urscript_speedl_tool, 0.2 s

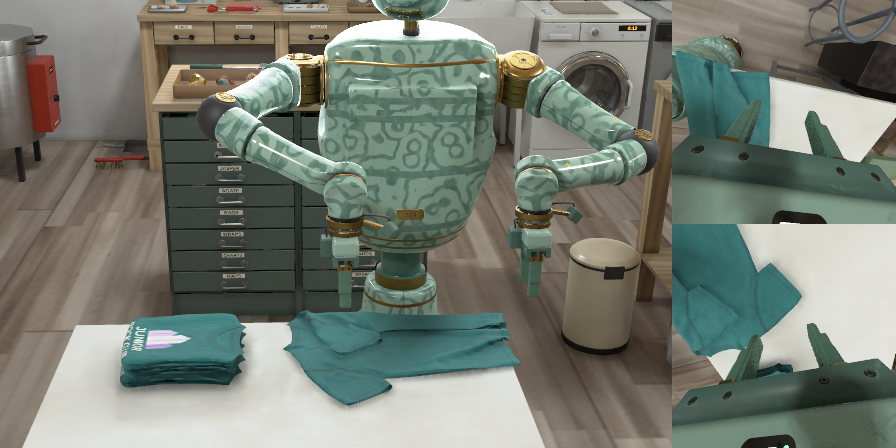R 21 815 1619, 0 100 -8, 2 -8 -100, 60. L 378 819 1677, 1 100 -6, 3 -6 -100, 60. Base. Camera 1803, 0 38 92, 100 -1 0

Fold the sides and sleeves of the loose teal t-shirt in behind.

speedl(in_tool([0.001, 0.036, 0.085, 0.00, 0.00, 0.00]), a=5) # right
rq_move(116) # right
speedl(in_tool([-0.028, -0.017, 0.087, 0.04, -0.01, 0.00]), a=5) # left
rq_move(116) # left
set_base([0.000, 0.000, 0.00])
